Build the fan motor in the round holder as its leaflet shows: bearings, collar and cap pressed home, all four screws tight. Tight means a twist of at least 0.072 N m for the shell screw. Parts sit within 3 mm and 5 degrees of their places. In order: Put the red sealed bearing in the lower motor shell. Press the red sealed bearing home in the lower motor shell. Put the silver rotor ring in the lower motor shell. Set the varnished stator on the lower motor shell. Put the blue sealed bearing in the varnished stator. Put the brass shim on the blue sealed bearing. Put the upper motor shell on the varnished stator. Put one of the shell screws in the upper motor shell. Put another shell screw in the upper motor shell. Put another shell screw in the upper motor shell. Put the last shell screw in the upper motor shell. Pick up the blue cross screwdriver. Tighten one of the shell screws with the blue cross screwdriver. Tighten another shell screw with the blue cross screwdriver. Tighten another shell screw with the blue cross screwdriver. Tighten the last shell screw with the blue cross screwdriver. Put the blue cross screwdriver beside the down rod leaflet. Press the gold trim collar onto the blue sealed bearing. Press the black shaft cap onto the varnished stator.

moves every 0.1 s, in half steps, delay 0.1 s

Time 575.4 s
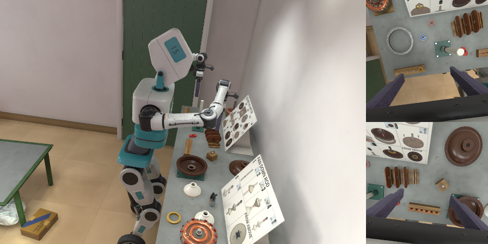C530 R575709619500600500492500400128e550665552 L547699716500600500492500400128e480647745

hold
R500494500 L500494500
R500480500e500480500 L500480500e500480500
R500464500e500464500 L500464500e500464500
R500458500e500458500 L500458500e500458500
R500464500e500462500 L500464500e500462500
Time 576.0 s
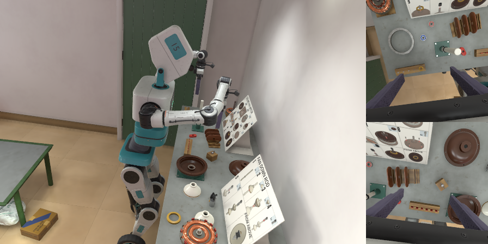C530 R575704619500600500492500400128e550660552 L547693716500600500492500400128e480643745

R500476500e501474498 L500476500e499474502
hold
hold
hold
hold
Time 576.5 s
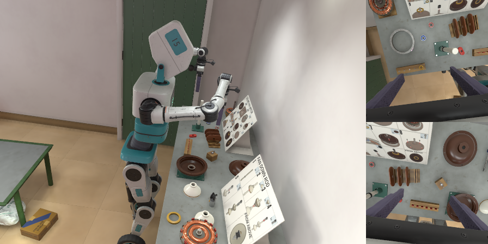C530 R576700619500600500492500400128e550655552 L547689716500600500492500400128e480637746

hold
Le505510504
Le514532513
Le522550519
Le527552517
Le529550514
